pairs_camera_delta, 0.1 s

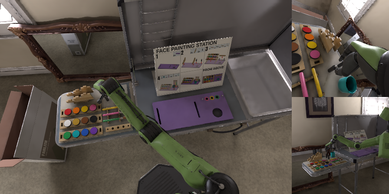R -250 -20 939, 3 41 91, -76 -58 28, 16, tips 15 24 124, 16 67 125, 6 44 74, -10 41 65. Base. Camera 1691, -2 -41 -91

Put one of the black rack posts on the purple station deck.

position x=+0 y=+0 z=+0 rotation rx=-0.1 ry=-0.1 rz=+0.0 grip=+3 thumb thumb_x=+0 thumb_y=-1 thumb_z=+1 index index_x=-1 index_y=+4 index_z=+1 middle middle_x=+0 middle_y=+0 middle_z=+1 ring ring_x=+0 ring_y=+0 ring_z=+0 | base forward=+0 left=+0 turn_left=+0.0
